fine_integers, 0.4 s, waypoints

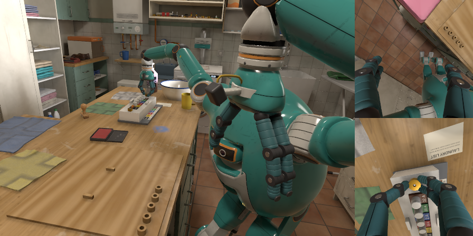R 125 -815 84, 1 0 -100, -70 72 0, 16, tips 0 -18 146, 12 16 146, -12 16 147. L 369 295 292, 0 0 -100, 0 -100 0, 126, tips 0 75 145, 12 -74 147, -12 -74 147. Base. Camera 616 531 485, -44 -82 -36, -89 45 5
12478,-81495,8387,-11778,29067,-31,1598,0,-1754,14564,1152,1553,14638,-1151,1555,14650,36944,29545,29200,31393,40,43,12610,0,7513,14545,1151,-7406,14654,-1152,-7407,14654,0,0,0

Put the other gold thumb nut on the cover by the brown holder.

12541,-81263,8326,-14184,27948,98,1772,0,-1911,14564,1152,1714,14640,-1152,1709,14651,36947,29544,29192,31395,40,41,12610,0,7513,14545,1151,-7406,14654,-1151,-7407,14654,4,1,-2
